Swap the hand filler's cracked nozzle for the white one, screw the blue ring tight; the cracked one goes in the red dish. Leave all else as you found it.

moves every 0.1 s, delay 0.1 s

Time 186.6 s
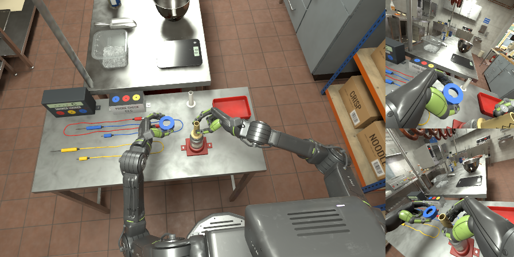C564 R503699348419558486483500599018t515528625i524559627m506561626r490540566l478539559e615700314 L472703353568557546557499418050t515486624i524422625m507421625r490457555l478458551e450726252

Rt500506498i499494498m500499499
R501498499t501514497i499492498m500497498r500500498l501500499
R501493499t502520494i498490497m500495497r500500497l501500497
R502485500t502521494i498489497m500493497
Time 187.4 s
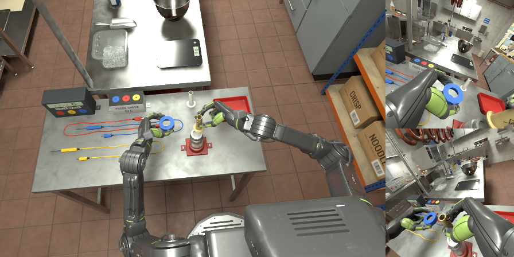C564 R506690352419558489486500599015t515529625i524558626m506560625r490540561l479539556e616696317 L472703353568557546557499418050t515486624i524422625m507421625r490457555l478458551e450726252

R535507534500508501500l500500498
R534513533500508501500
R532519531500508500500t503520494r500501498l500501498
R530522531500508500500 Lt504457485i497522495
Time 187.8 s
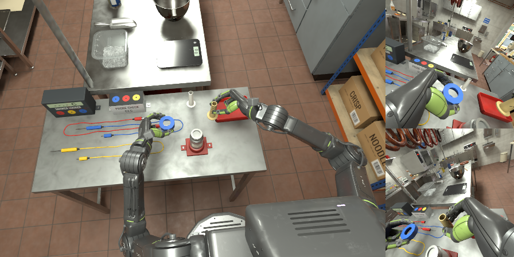C564 R520695367418557498498500600015t515529625i524558626m506559625r491540559l479539553e625695314 L472703353568557546557499418050t515486624i524422625m507421625r490457555l478458551e450726252

R530524531501508500500
R530525530501507500500r499501498l500501499
R530524529500507500500
R530524529500508500500
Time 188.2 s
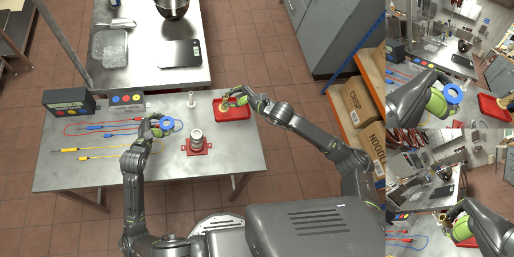C564 R533706380418558507508500600015t515529625i524558626m506559625r490541557l479541552e631697310 L472703353568557546557499418050t515486624i523422625m507421625r490457555l478458551e450726252

R526522526500507500500r500502499l500501499
R520521520500505500500
R512519511500503500500
R505517504
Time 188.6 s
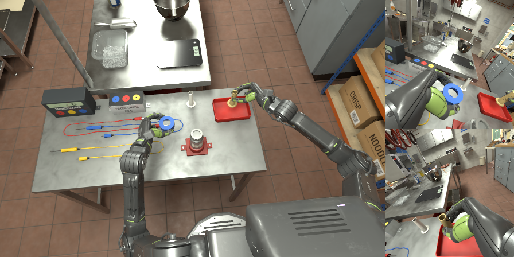C564 R543716391419558514517500599015t515529625i524558626m506559625r490543556l478542551e633698308 L472703353568557546557499418050t515486624i523422625m507421625r490457555l478458551e450726252

R501510500
hold
hold
hold
hold
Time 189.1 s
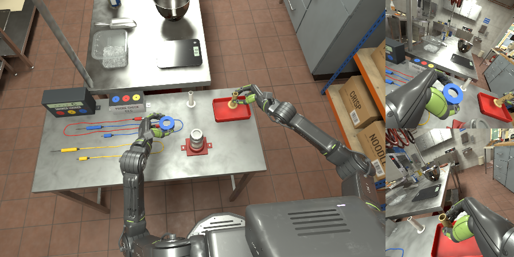C564 R544719392419558514518500598015t515529625i524558626m506559625r490543556l478542551e633700307 L472703353568557546557499418050t515486624i523422625m507421625r490457555l478458551e450726252

hold
R499498499
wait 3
R501500499
R501502499
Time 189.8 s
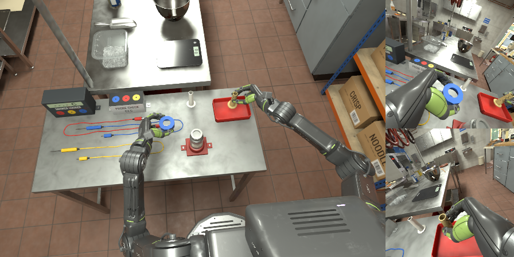C564 R544719392419558514518500598015t515529625i524558626m506559625r490543556l478542551e632700307 L472703353568557546557499418050t515486624i523422625m507421625r490457555l478458551e450726252

R501505499
R500505499
R500505499499500500500
R501504499
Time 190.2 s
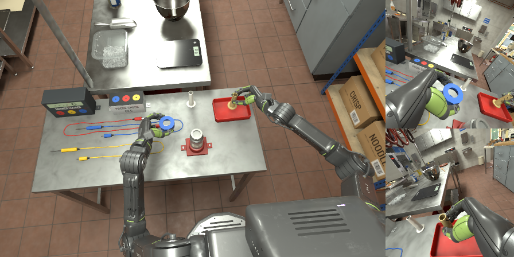C564 R544722392420558514518500598015t515529625i524558626m506559625r490543556l478542551e632701306 L472703353568557546557499418050t515486624i523422625m507421625r490457555l478458551e450726252

R501504500
R501505500
R501505499499500500500
R501505499
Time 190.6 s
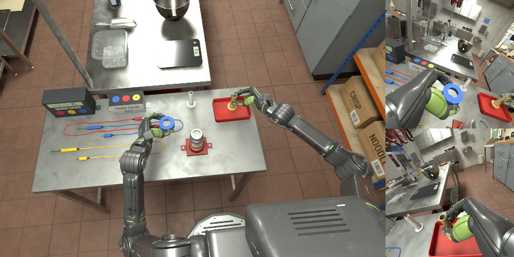C564 R544724392420558514518501598015t515529625i524558626m506559625r490543556l478542551e632701306 L472703353568557546557499418050t515486624i523422625m507421625r490457555l478458551e450726252

R501504499
R500505499
R501505500499501501500
R501505500
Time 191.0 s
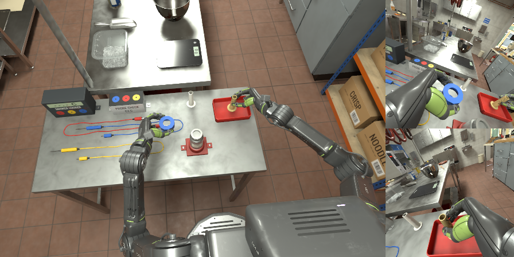C564 R544727392420558513518502598015t515529625i524558626m506559625r490543556l478542551e631702306 L472703353568557546557499418050t515486624i523422625m507421625r490457555l478458551e450726252

R501504499
R500504499
R500504499
R500504500499500500500
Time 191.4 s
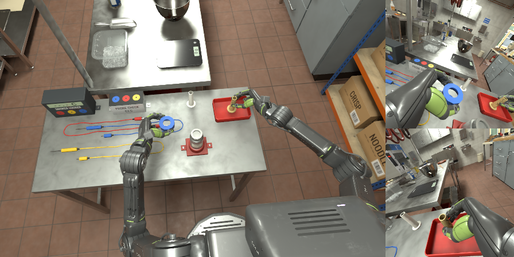C564 R544729392419557513518503598015t515529625i524558626m506559625r490543556l478542551e631703306 L472703353568557546557499418050t515486624i523422625m507421625r490457555l478458551e450726252

R501505500
R501504499
R500505498
R500498499
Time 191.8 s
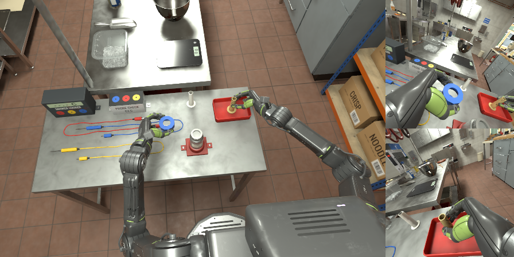C564 R544731392419557513518504598015t515529625i524558626m506559625r490543556l478542551e630703306 L472703353568557546557499418050t515486624i523422625m507421625r490457555l478458551e450726252

R501498499
hold
R500499499
hold
hold
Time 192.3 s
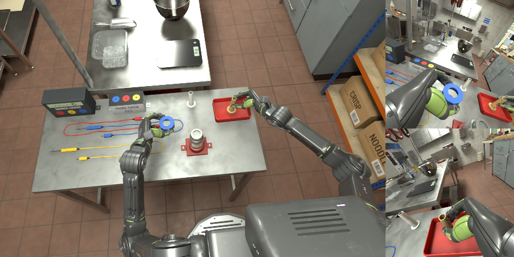C564 R544731392419558513518504598015t515529625i524558626m506559625r490543556l478542551e630703306 L472703353568557546557499418050t515486624i523422625m507421625r490457555l478458551e450726252

R501499498t502513497i498492497m500495498
R502498498t500503499i500498499m500499499
Rt500498500i500502500m500502500
R503496499t500497500i500504500m500504500
R508487498t500494500i500509500m500507500r500500501l500500501
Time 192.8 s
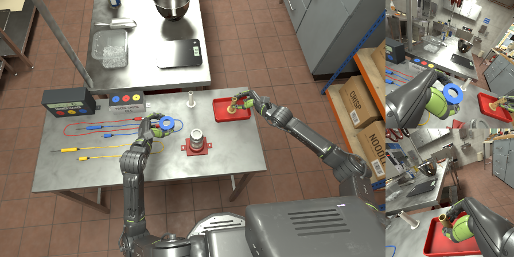C564 R545730392419558513518504598017t515527625i524559626m506560625r490543556l478542551e631703305 L472703353568557546557499418050t515486624i523422625m507421625r490457555l478458551e450726252

R515477497t500485499i499520499m500516500r500498504l500498504
R520469496t500490499i500517499r500499503l500499503
R518466496500499500500t500495500i500510499r500498506l500499504
R500463500501497500500r500499505
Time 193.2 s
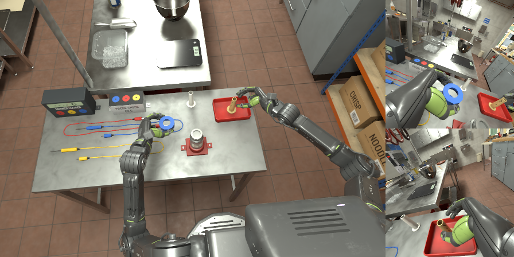C564 R550722391419557513519504598044t515516624i524576626m506574625r490541559l478541554e637699305 L472703353568557546557499418050t515486624i523422625m507421625r490457555l478458551e450726252

R479462505501496500500m501501500r500500504l501498504
R461467509501495500500r500500502
R453475511501494499500r500500502l501499503
R449491512502494499500
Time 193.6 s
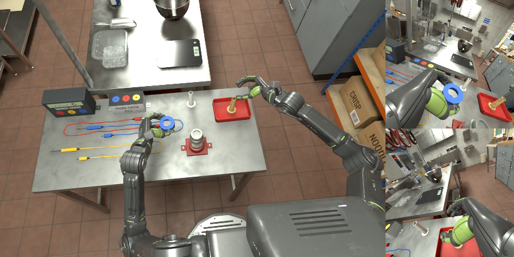C564 R543707393418557509513503599047t515516625i524578625m506577625r490541564l478539558e633692311 L472703353568557546557499418050t515486624i523422625m507421625r490457555l478458551e450726252

R450506512502494500500r500500502
R457518510501495500500
R465522509501496500500
R475521506502497500500
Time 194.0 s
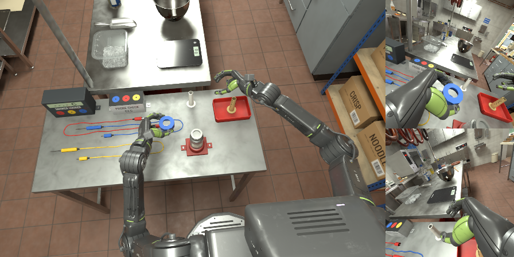C564 R522709398418558502504501600047t515516625i524578625m507577625r490541566l479539559e615691320 L472703353568557546557499418050t515486624i523422625m507421625r490457555l478458551e450726252

R483516504
R492509501
R498502499500500501500
R502499499
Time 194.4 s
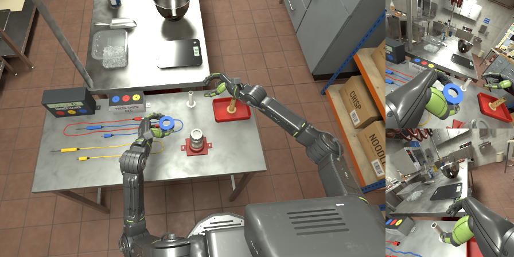C564 R513716401418558501501500600047t515516625i524578625m507577625r490541566l479539559e607692321 L472703353568557546557499418050t515486624i523422625m507421625r490457555l478458551e450726252

R502499499500500500500 Lt505457486i499522495
R501501499
R495507499
R488514499
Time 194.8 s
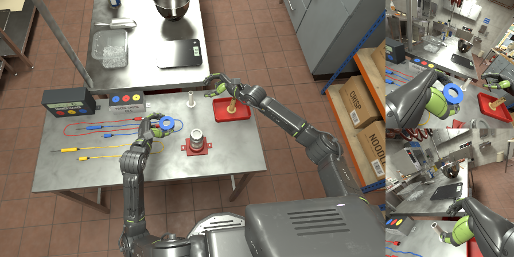C564 R514716401418557501501500600047t515516625i524578625m507577625r490541566l479539559e606692321 L472703353568557546557499418050t516486624i524422625m507421625r490457555l478458551e450726252

R481520499
R477524499
R477522499
R480516499
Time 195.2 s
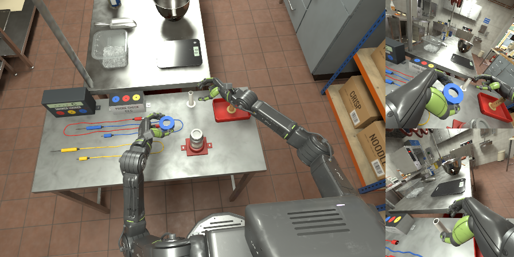C564 R506725401418558500501500600047t515516625i524578625m507577625r490541566l479539559e598694321 L472703353568557546557499418050t516486624i524422625m507421625r490457555l478458551e450726252

R484512499
R488509499
R494504499
R498500499
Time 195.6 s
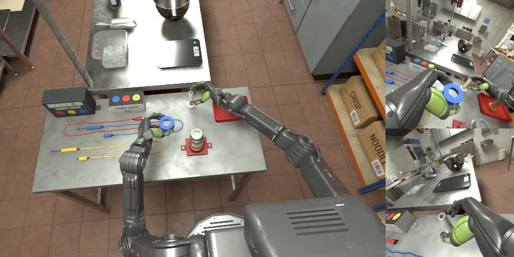C564 R498731401418558500501500600047t515516625i524578625m507577625r490541566l479539559e589695320 L472703353568557546557499418050t516486624i524422625m507421625r490457555l478458551e450726252

hold
hold
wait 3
R502498498
hold
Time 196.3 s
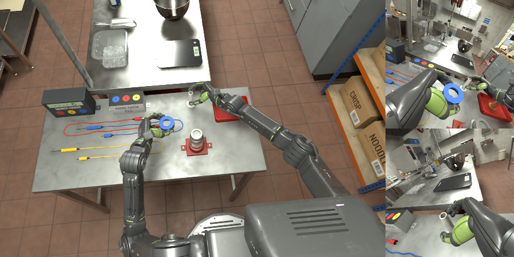C564 R497732401418558501501500600047t515516625i524578625m507577625r490541566l479539559e588695320 L472703353568557546557499418050t516486624i524422625m507421625r490457555l478458551e450726252

hold
hold
Rt500506500i500495500m500495500
R501498498
Rt500506500i500495500m500495500
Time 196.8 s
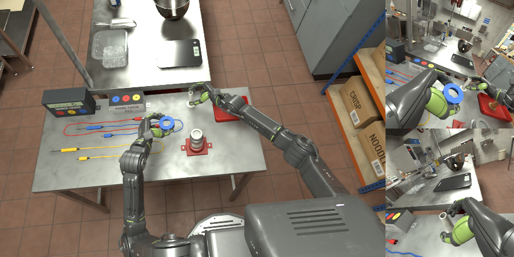C564 R498732401418558501501500600045t515517625i524577625m507577625r490541566l479539559e588695320 L472703353568557546557499418050t516486624i524422625m507421625r490457555l478458551e450726252

Rt500505500i500495500m500495500
Rt500505500i500495500m500495500
Rt500505500i500495500m500495500
Rt500505500i500495500m500495500
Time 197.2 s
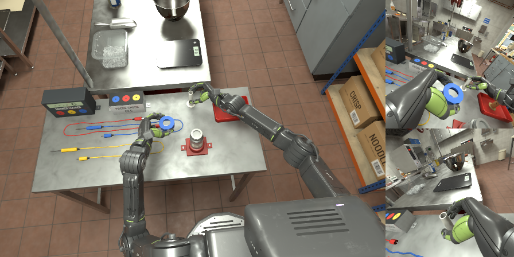C564 R498732401418558501501500600031t515524625i524570625m507570625r490541566l479539559e588695320 L472703353568557546557499418050t516486624i524422625m507421625r490457555l478458551e450726252

Rt500506500i500495500m500495500
Rt500505500i500495500m500495500
Rt500505500i500495500m500495500
Rt500501499i500495500m499500500
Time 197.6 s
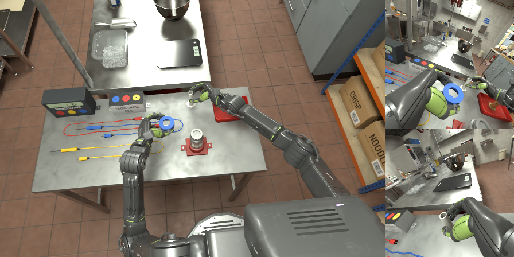C564 R498732401418558501501500600019t515530625i524564625m507564625r490541566l479539559e588695320 L472703353568557546557499418050t516486624i524422625m507421625r490457555l478458551e450726252

Ri500497500
Rt500509497i499498499m500496498r500500499
Rt501516496i498495498m500493498r500500497l500500498
Rm500493498l501500497
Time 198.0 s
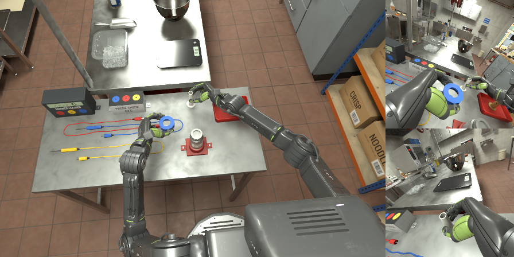C564 R498732401418558501501500600018t515530624i524561626m506563625r490541566l479539559e588695320 L472703353568557546557499418050t516486624i524422625m507421625r490457555l478458551e450726252

Ri499494498r500500497
Ri499493498m500493497r500500497l501501497
Rr500500497
Rr500500497l500500498
Rt502514496m499493497r500500497l500500498
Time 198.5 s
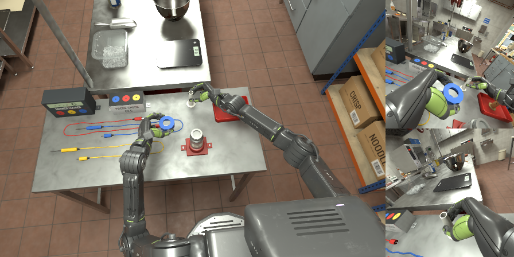C564 R498732401418558501501500600015t515532624i524562625m507563625r490541561l479540555e588695320 L472703353568557546557499418050t516486624i524422625m507421625r490457555l478458551e450726252

Rl500500498 Lt503456486m499521494
Rm499492497r500501497l500501498
Rt502515495
Ri499492497l500501499
Rt502516495m500492497r499501499l500501499
hold
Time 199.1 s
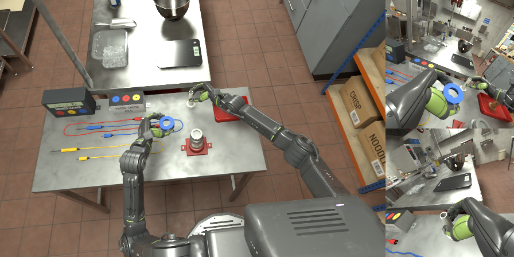C564 R498732401418558501501500600015t515532624i524562625m506563625r490541557l479541552e588695320 L472703353568557546557499418050t515486624i524422625m507421625r490457555l478458551e450726252

R501496498
R501485497r500501499
R502473494t501517495
R503464482500498500500m500491497
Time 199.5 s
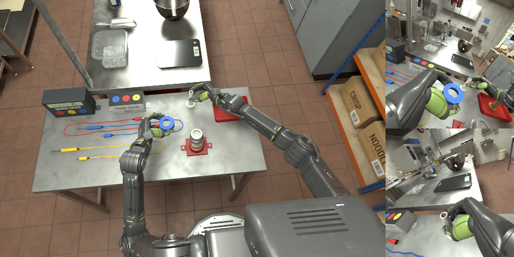C564 R497730400418558501501500600015t515532624i524562625m506562625r490542556l478541551e589695320 L472703353568557546557499418050t515486624i524422625m507421625r490457555l478458551e450726252

R505460469500497500500
R506459463500496500500
R505458461500496500500
R504458461500496500500e519498499
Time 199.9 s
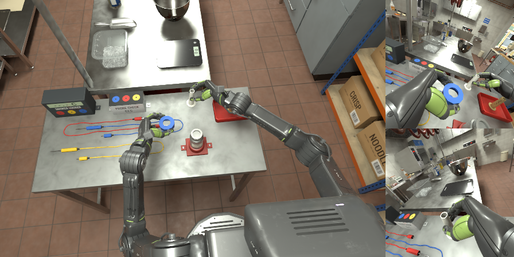C564 R499714390418558498498500600015t515532624i524562625m506563626r490543556l478541551e600695320 L472703353568557546557499418050t515486624i524422625m507421625r490457555l478458551e450726252

R505457461500496501500
R505458461499495500500
R505460460499495500500
R505468455500495500500
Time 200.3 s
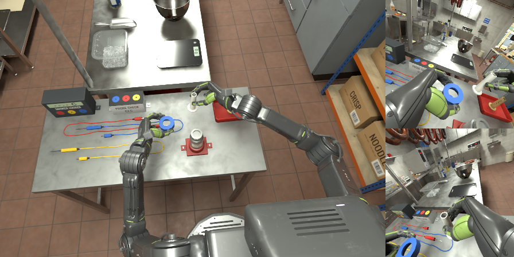C564 R501696374418558494493500600015t515532624i524562625m506562626r490543556l478541551e608693321 L472703353568557546557499418050t515486624i524422625m507421625r490457555l478458551e450726252

R506477451500495500500
R506493453500495500500
R505508459499495500500
R503518474
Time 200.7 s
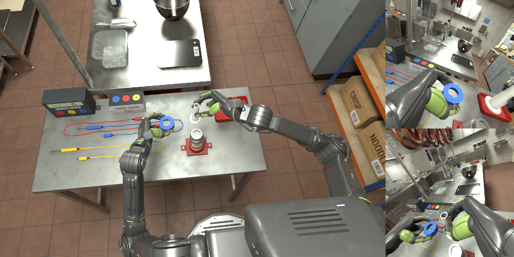C564 R503686355419558489487499599015t515532624i524562625m506562626r490543556l478541551e613691320 L472703353568557546557499418050t515486624i524422625m507421625r490457555l478458551e450726252

R502519489
R501512497
R500504499500499500500
hold
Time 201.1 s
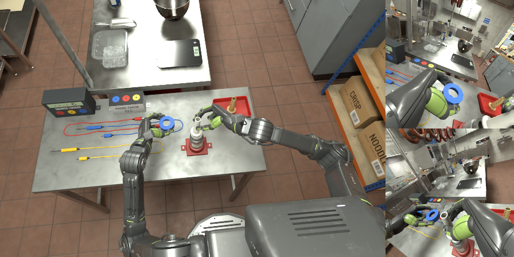C564 R503693348419558487484500599015t515532624i524562625m506562626r490543556l478541551e615696317 L472703353568557546557499418050t515486624i524422625m507421625r490457555l478458551e450726252

hold
hold
R501500499501500498500t502517495m499490496
R500501499502500496500
R500501499502500495500
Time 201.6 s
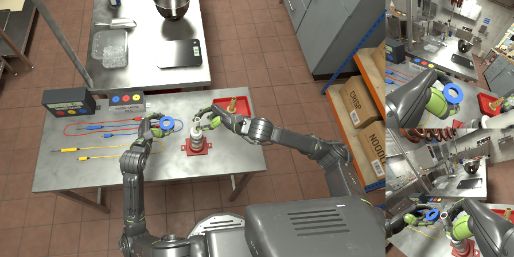C564 R503694348420559486483500599015t515532625i524562625m506562626r490543556l478541551e615696317 L472703353568557546557499418050t515486624i524422625m507421625r490457555l478458551e450726252

R500501499
R500502499501500498500
R501504499
R502504499
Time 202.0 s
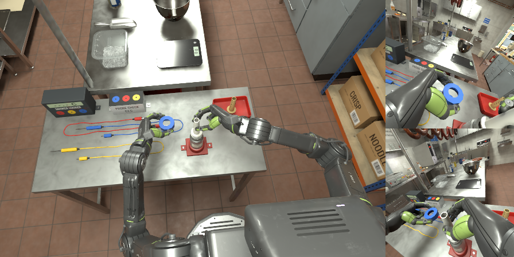C564 R503695348423563488483499599015t516532625i524562625m506562625r490543556l478541551e614695318 L472703353568557546557499418050t515486624i524422625m507421625r490457555l478458551e450726252

R502504499
R501504499
R501504500
R501503500
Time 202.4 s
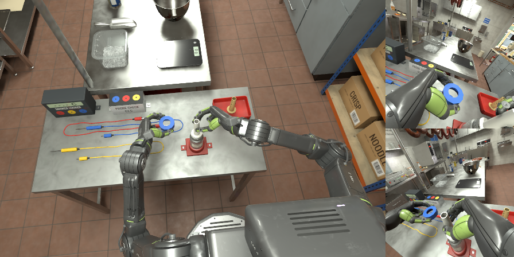C564 R503697348424563488483499599015t516532625i524562625m506562625r490543556l478541551e614696318 L472703353568557546557499418050t515486624i524422625m507421625r490457555l478458551e450726252

R501503499
R501503499
R501503499
R501504499
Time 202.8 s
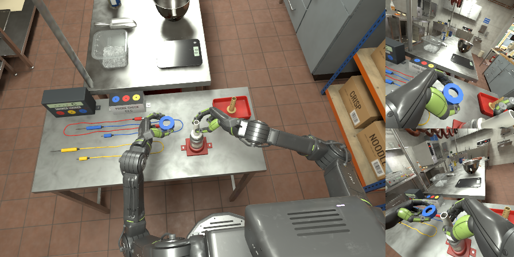C564 R503699348424563488483499599015t516532625i524562625m506562625r490543556l478541551e614697317 L472703353568557546557499418050t515486624i524422625m507421625r490457555l478458551e450726252

R501504499
R501498499
R501498499
hold
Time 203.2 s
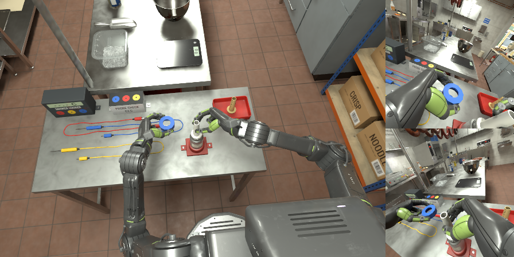C564 R503699348423563488483498599015t516532625i524561625m506562625r490543556l478541551e615697317 L472703353568557546557499418050t515486624i524422625m507421625r490457555l478458551e450726252

hold
Rt500517494m500491496
hold
Rt500512497i499495499m500494498
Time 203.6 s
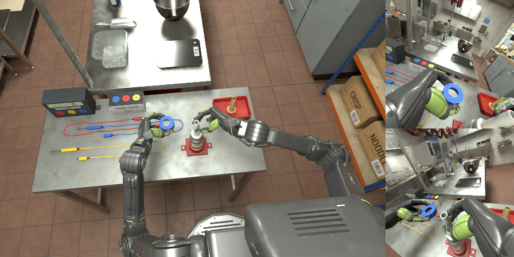C564 R503699348424563488483499599015t516532625i524561625m506562625r490543556l478541551e614697317 L472703353568557546557499418050t515486624i524422625m507421625r490457555l478458551e450726252

R502499499t500503500i500499500m500499500
R503498499t500498500i500502500m500501500
Rt500497500i500504500m500504500
R505495500t500493500i500507500m500506500r500500501l500500501 L503496499
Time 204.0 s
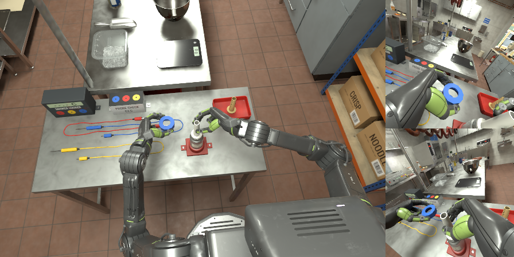C564 R503699348424563488483499599017t516530625i524562625m506563626r490543556l478541551e615697317 L472703353568557546557499418050t515486624i524422625m507421625r490457555l478458551e450726252

R512487501t500484499i500515500m500516499r500500503l500500503 L510489497500501500500
R519479502t500488499i500512500m500512500r500499503l500499503 L519480495500503500500
R527475504500501501500r500498507l501498505 L527469494500504500500
R534478507r500499504l500499503 L531462493500504500500
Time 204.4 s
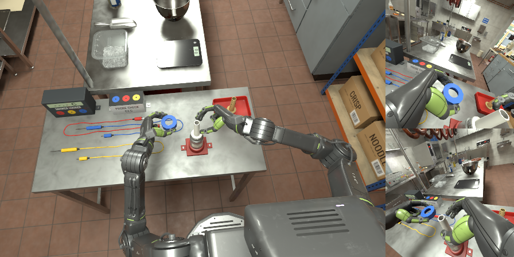C564 R507694349423563488483499599043t516518625i524575625m506576625r490542559l478541553e618694317 L476699352569557545555499417050t515486624i524422625m507421625r490457555l478458551e450725255

R543488513499503502500r500500504l500500503 L534459493500505500500
R548498518499504504500r500500502l500500502 L535463492500506500500
R546502518499504504500r500500502 L536474492500506500500
R539501515499504503500r500500502 L533489492500505500500
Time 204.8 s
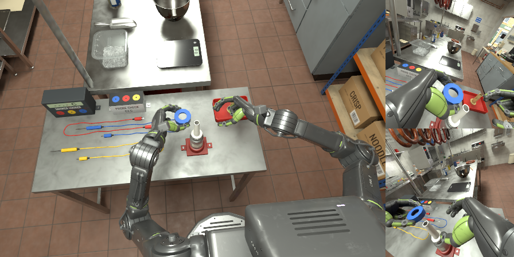C564 R524689355421561490487499599047t515516624i524577625m506577625r490541564l478540557e633690313 L490683349572557540549499413050t515486624i524422625m507421625r490457555l478458551e450720270

R528501510499503502500r500500502l501500501 L521504494
R518501506r500499501 L509511496501502500500
R508500503500501501500r500499501 L502508498
Rl500499501
